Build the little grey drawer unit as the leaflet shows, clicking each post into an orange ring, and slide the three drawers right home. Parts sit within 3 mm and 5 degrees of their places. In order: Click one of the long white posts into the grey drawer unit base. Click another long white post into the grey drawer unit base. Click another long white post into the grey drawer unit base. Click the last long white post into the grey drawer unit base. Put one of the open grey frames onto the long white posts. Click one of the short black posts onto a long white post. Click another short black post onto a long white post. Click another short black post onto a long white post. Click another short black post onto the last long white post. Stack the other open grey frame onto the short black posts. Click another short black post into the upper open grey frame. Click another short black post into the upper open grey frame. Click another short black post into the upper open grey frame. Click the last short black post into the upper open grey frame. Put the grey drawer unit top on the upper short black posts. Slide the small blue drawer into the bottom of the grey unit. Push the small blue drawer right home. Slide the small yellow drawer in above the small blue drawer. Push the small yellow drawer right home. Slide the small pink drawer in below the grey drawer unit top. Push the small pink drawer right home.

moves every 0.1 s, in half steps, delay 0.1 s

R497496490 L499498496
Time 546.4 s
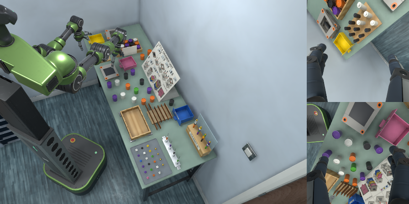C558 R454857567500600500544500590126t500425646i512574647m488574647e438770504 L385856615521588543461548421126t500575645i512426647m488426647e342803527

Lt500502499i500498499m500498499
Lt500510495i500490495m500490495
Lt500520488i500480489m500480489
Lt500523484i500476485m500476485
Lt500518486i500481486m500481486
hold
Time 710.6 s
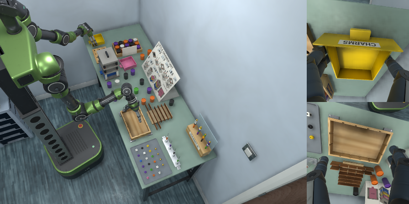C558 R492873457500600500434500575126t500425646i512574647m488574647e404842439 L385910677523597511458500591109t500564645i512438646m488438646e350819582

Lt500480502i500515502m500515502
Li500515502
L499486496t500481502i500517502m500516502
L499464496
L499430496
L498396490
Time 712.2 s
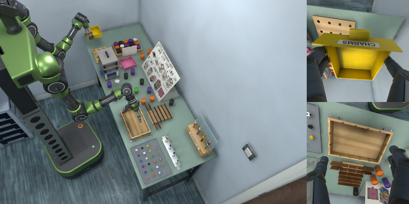C558 R492873457500600500434500575126t500425646i512574647m488574647e404842439 L387866652523597512458499591106t500561646i512438647m488438647e343836556

L507456361500498500500
L507458361
L507458361
L507458361
L505456362
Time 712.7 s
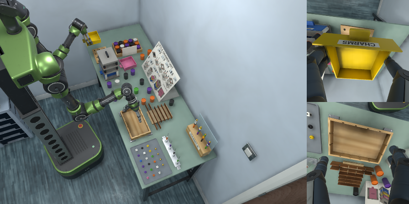C558 R492873457500600500434500575126t500425646i512574647m488574647e404842439 L388857624523596512458499591106t500561646i512438647m488438647e337841538

L505456362
L505458362
L507458361498498498500
L507466361
L507482361
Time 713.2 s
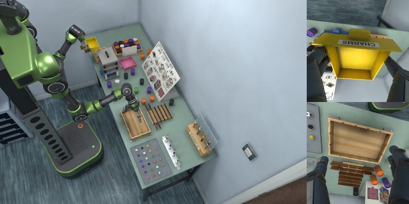C558 R492873457500600500434500575126t500425646i512574647m488574647e404842439 L390849598523596512458499591106t500561646i512438647m488438647e330843527

L507516372
L507556388
L507592414
L507618440
L504632463
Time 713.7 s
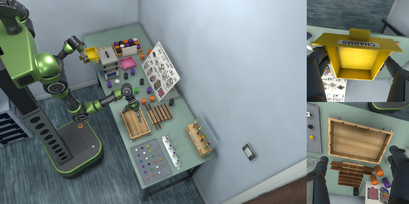C558 R492873457500600500434500575126t500425646i512574647m488574647e404842439 L392853571523596512457499590106t500561646i512438647m488438647e318843520

L503638479
L502624488
L501600494
L499566496
L498536498
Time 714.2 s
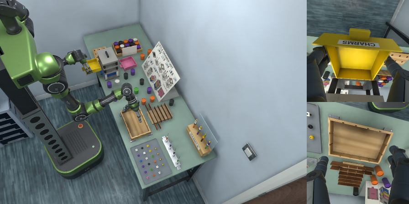C558 R492873457500600500434500575126t500425646i512574647m488574647e404842439 L393879566523597512457500590106t500561646i512438647m488438647e307841517

hold
hold
hold
hold
L503498506498502500500
L510498513
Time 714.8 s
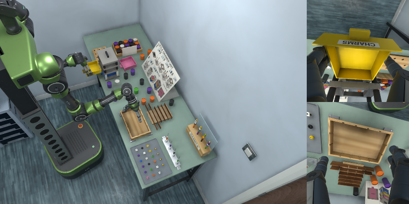C558 R492873457500600500434500575126t500425646i512574647m488574647e404842439 L393884566523597512457500590106t500561646i512438647m488438647e306841517

L519498515
L525500516
L531500516
L535498517
L541498520
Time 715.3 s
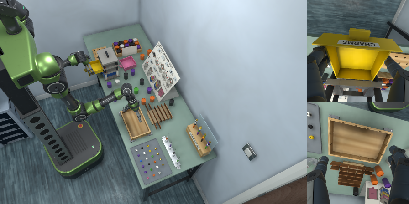C558 R492873457500600500434500575126t500425646i512574647m488574647e404842439 L397884568523597510457501590106t500561646i512438647m488438647e311842518

L548498523
L555500526
L555500526
L546500521
L535500515
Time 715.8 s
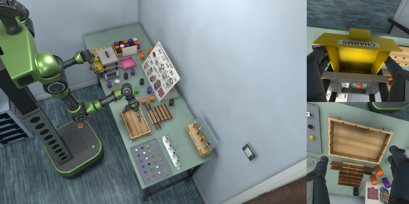C558 R492873457500600500434500575126t500425646i512574647m488574647e404842439 L407884574523597510457501590106t500561646i512438647m488438647e322843522

L520500509
hold
hold
hold
hold
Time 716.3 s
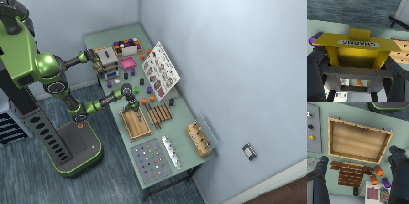C558 R492873457500600500434500575126t500425646i512574647m488574647e404842439 L412884576523597510457500590106t500561646i512438647m488438647e327843524

hold
L498500500
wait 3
Lt500491501i500509501m500508501
Lt500501500i500500501m500500501
Lt500501500i500498500m500498500
Lt500502500i500497500m500497500
Lt500503500i500497500m500497500
Lt500509500i500493500m500493500
Lt500516497i500485496m500485495
Lt500522491i500479490m500479489
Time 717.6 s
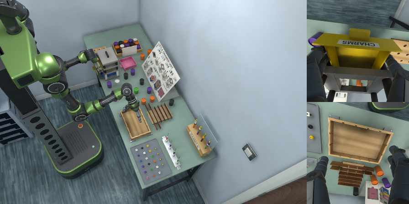C558 R492873457500600500434500575126t500425646i512574647m488574647e404842439 L412884576523597510457501590118t500567646i512432647m488432647e327843524

Lt500518491m500483491
Lm500490494
hold
Lt500501499
Lt500503497i500496497m500496497
Li500497498
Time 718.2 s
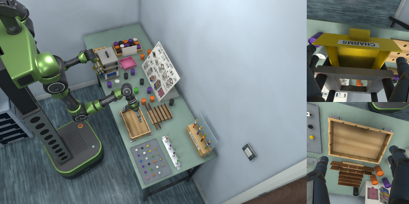C558 R492873457500600500434500575126t500425646i512574647m488574647e404842439 L412884576523597510457501590126t500590636i512411637m488411637e327843524

hold
hold
L487498494
L470496486
L452496479
L443496472500502498500
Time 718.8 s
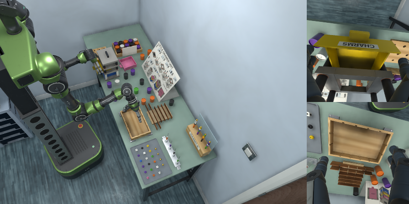C558 R492873457500600500434500575126t500425646i512574647m488574647e404842439 L411884576523597510457501590126t500593633i512409635m488408635e325843523

L443502472503504491500
L454510477509510480500
L465514483511512476500
L476514487511512476500
L484510490507508483500
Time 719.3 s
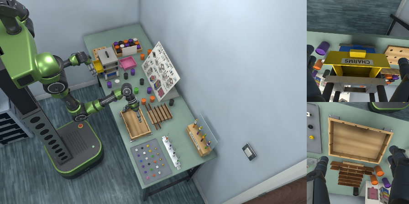C558 R492873457500600500434500575126t500425646i512574647m488574647e404842439 L401885570531594513461500592126t500593633i512409635m488408634e310842517

hold
hold
hold
Lt500492506i500508506m500509506
Lt500488509i500512509m500512509
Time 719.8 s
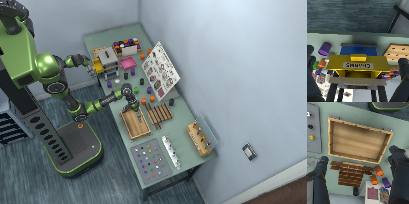C558 R492873457500600500434500575126t500425646i512574647m488574647e404842439 L400886569539591515465500594126t500593633i512409635m488408634e303840515

Li500512508m500512508
Lt500489507i500513507m500512507
Lt500488505i500514504m500512505
Lt500487503i500512503m500511503
Lt500490501i500507501m500508502
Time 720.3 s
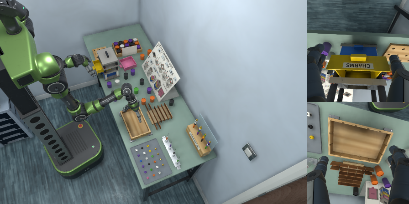C558 R492873457500600500434500575126t500425646i512574647m488574647e404842439 L399886569539591515465500593126t500577644i512426646m488424645e303840515

Lt500495500i500504500m500506500
Lt500499501m500503501
Lt500492502i500507502m500507502
L505498503t500497501i500502501m500502501
L517498507t500490501i500507501m500507501
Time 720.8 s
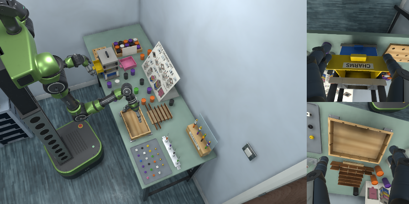C558 R492873457500600500434500575126t500425646i512574647m488574647e404842439 L400886569539591515465500593110t500564647i512437647m488436648e303840515

L528498514t500486501i500511501m500511501
L537498517t500484501i500512501m500513501
L540498520t500510498i500493499m500494499
L541500520m500490498
L539498518
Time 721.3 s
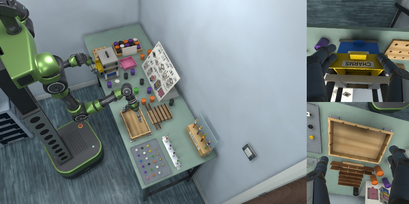C558 R492873457500600500434500575126t500425646i512574647m488574647e404842439 L406886573539591514465500594098t500557648i512442648m488442649e309842517

L533500515
L528498514
L522498511
L515498508m500499500
hold
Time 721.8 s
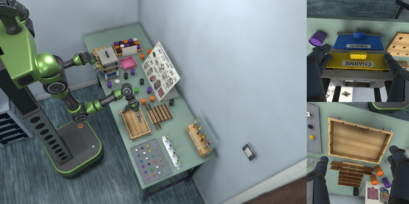C558 R492873457500600500434500575126t500425646i512574647m488574647e404842439 L413886576539591514465500593113t500566646i512435647m488436647e317843520

hold
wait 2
L496498499
L491496495t500505500i500494500m500495500
L483476493t500508500i500493500m500493500
L475452494500502500500t500506500
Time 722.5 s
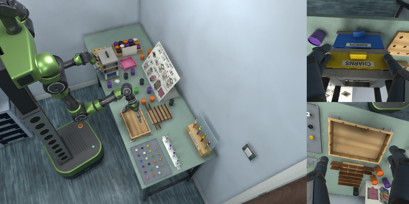C558 R492873457500600500434500575126t500425646i512574647m488574647e404842439 L413886576539591515464500593115t500566646i512435647m488434647e318843520

L460424514501508504500m500498500
L446408541500518510500
L435402565499530520500
L429402578498538529500
L428402586499542533500
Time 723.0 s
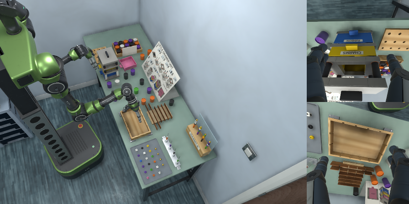C558 R492873457500600500434500575126t500425646i512574647m488574647e404842439 L405872580535593511473499596126t500574646i512428647m488428647e316843518

L427404590499544533500
L427406590501544532500
L427406590501544532500
L427410590501546534500
L430418586499544533500
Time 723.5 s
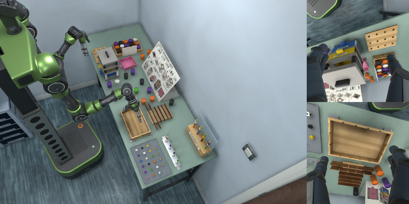C558 R492873457500600500434500575126t500425646i512574647m488574647e404842439 L390853598516599502503498600126t500574646i512428647m488428647e329843527

L443448567500534524500
L460480544
L477498524
hold
L494500501
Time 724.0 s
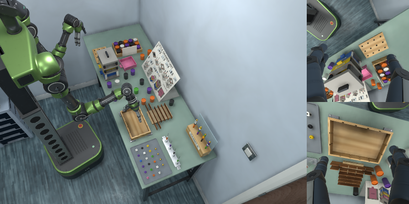C558 R492873457500600500434500575126t500425646i512574647m488574647e404842439 L379843611501600499524500597126t500574646i512428647m488428647e336842539

hold
hold
hold
B501496496
B504487486
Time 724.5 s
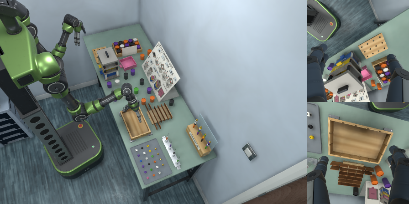C558 R492873457500600500434500575126t500425646i512574647m488574647e404842439 L379844611501600500524500597126t500574646i512428647m488428647e336842539

L501498496 B508474471
B511462457
B513452445
B514445438
B515442434
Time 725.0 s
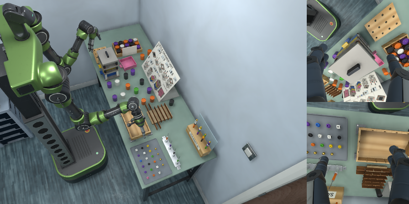C558 R504873422500600500446500584126t500425646i512574647m488574647e413842421 L416844592501600499539500592126t500574646i512428647m488428647e358842528

B514442434
B513446438
B511454447
B510464458
B507476472
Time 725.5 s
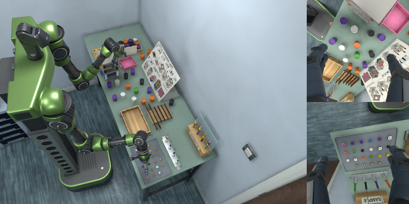C558 R511873369500600501465499594126t500425646i512574647m488574647e422842385 L461843553500600500557500582126t500574646i512428647m488428647e394842502

B503489487
hold
hold
hold
hold
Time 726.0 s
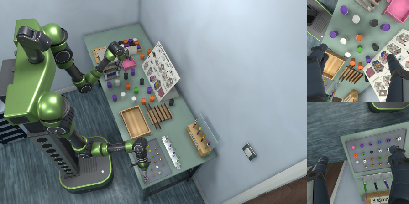C558 R510873358500600500470500595126t500425646i512574647m488574647e423842377 L470844545501600499562500579126t500574646i512428647m488428647e402842495

hold
hold
hold
hold
hold
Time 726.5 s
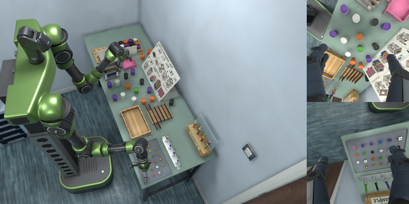C558 R511873357500600500470499595126t500425646i512574647m488574647e423842377 L471844544501600499562500579126t500574646i512428647m488428647e402842495

L496494517
L496490529500496500500
L496500541500474502500
L493516548501450506500
L493534558501430508500
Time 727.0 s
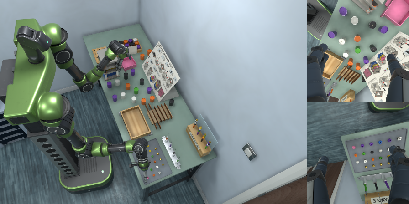C558 R511873357500600500470500595126t500425646i512574647m488574647e423842377 L470843548500600499559500581126t500574646i512428647m488428647e403841497

L492546564502422510500
L491556574502418510500
L490564578502418510500
L491568584503418510500
L489570587503420510500
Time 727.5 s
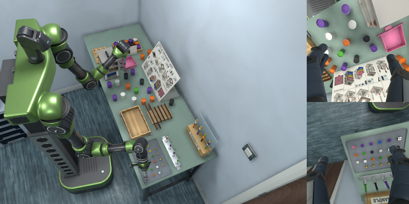C558 R511873358500600500470500595126t500425646i512574647m488574647e423842377 L468854563494600497503503600126t500574646i512428647m488428647e409839501

L488574591503430510500
L486578595503444508500
L487584601503462506500
L486588605500474502500
L486592607500484502500
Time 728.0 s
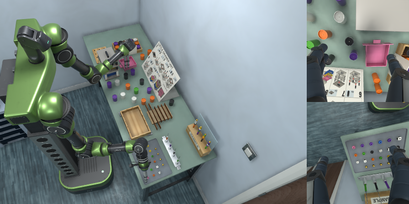C558 R511873358500600500470500595126t500425646i512574647m488574647e423842377 L466869580490599495463501593126t500574646i512428647m488428647e416835511

L486596607502486500500
L487600601502490500500
L489602589502492500500
L491592562
L495574535
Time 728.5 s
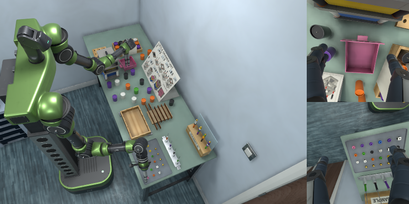C558 R511873358500600500470500595126t500425646i512574647m488574647e423842377 L464889602489599493453501588126t500574646i512428647m488428647e421827525

L498546512
L498522502
hold
hold
hold
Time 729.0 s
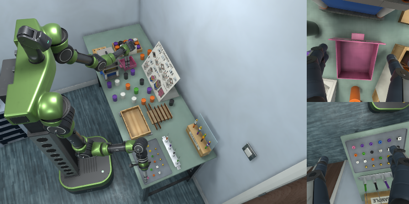C558 R511873358500600500470500595126t500425646i512574647m488574647e423842377 L463899607489599494452500588126t500574646i512428647m488428647e424823530

hold
hold
L500496498
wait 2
L499510496500498500500
L501524496
L501536494
L501542496
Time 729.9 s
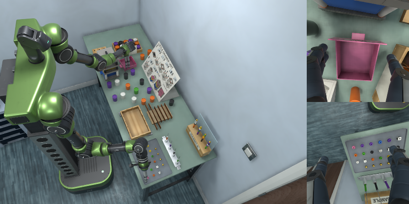C558 R511873358500600500470500595126t500425646i512574647m488574647e423842377 L464901606489599494452500588126t500574646i512428647m488428647e424823530

L499540496
L498536498t500496500i500503500m500504500
L498524498t500488500i500511500m500512500
L498512498m500511500
L497506496t500490499i500510499m500511499
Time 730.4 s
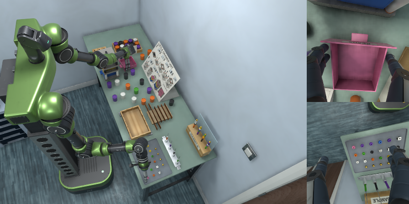C558 R511873358500600500470500595126t500425646i512574647m488574647e423842377 L464909606489599494452500588118t500569646i512433647m488433647e427819533

Lt500500499i500501500m500499500
Lt500494502i500503501m500504501
Lt500486503i500508502m500510502
Lt500480503i500514502m500516502
Lt500482502
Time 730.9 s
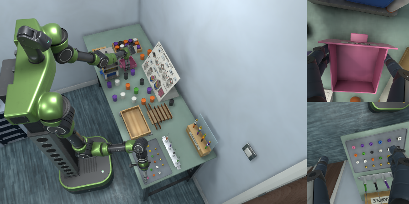C558 R511873358500600500470500595126t500425646i512574647m488574647e423842377 L464910606489599494452500588106t500561646i512438647m488438647e427819534

L498486498t500481502i500517502m500518502
L498462498
L498428500
L498394498
L497370496
L497358496
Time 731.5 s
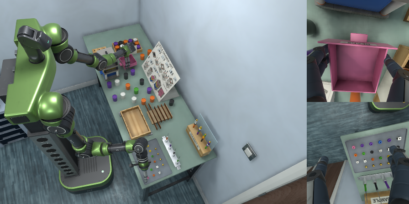C558 R511873358500600500470500595126t500425646i512574647m488574647e423842377 L464901606489599494452500588106t500561646i512438647m488438647e424823530

L497354496
L500354498
L497354496
L495354497
L484358490
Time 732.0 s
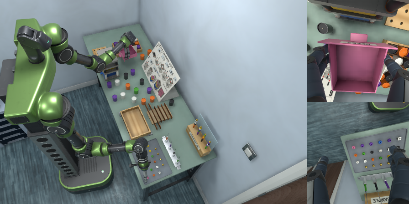C558 R511873358500600500470500595126t500425646i512574647m488574647e423842377 L464871606490599494452500588106t500561646i512438647m488438647e422825528

L467364481
L440384465500502500500
L414414450
L391446438
L378472432498502502500
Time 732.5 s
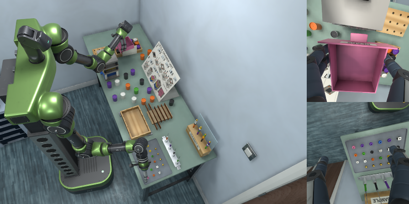C558 R511873358500600500470500595126t500425646i512574647m488574647e423842377 L456846602490599495453500588106t500561646i512438647m488438647e420826528

L372488428
L370496429498502502500
L370500429500502502500
L370500429500504500500
L371500427
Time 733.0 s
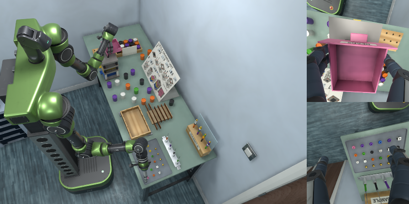C558 R511873358500600500470500595126t500425646i512574647m488574647e423842377 L434842589490599495454500589106t500561646i512438647m488438647e406836516

L371500427
L372504428498502502500
L374510428
L383532435500502502500
L400562442500502502500
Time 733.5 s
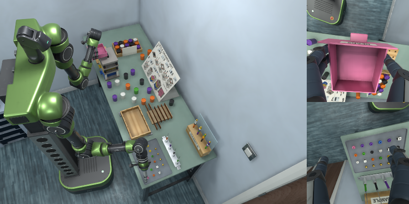C558 R511873358500600500470500595126t500425646i512574647m488574647e423842377 L405843573490599495456500590106t500561646i512438647m488438647e392842499

L427594459
L458616474
L484614488
L502592498
L507558503
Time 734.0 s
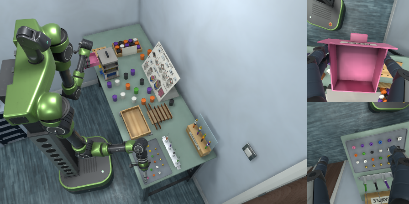C558 R511873357500600500470500595126t500425646i512574647m488574647e423842377 L391859565489599495457500590106t500561646i512438647m488438647e384843478

L505530503
hold
hold
hold
hold
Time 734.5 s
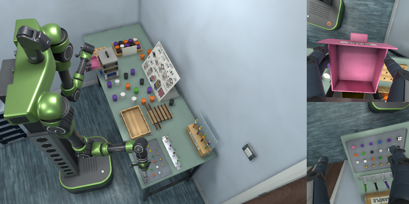C558 R511873358500600500470500595126t500425646i512574647m488574647e423842377 L392869566488599495457500590106t500561646i512438647m488438647e383843475

L505498503502502498500
L511496506
L520496511501502496500
L526498512
L531498516
L533498517
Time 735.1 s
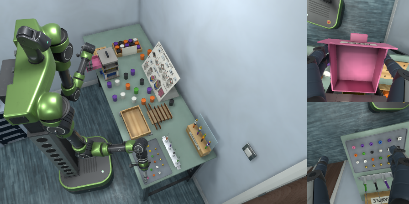C558 R511873358500600500470500595126t500425646i512574647m488574647e423842377 L395869567490599496457500591106t500561646i512438647m488438647e383843477

L540498520
L546498521
L552500522
L552500524
L546502521
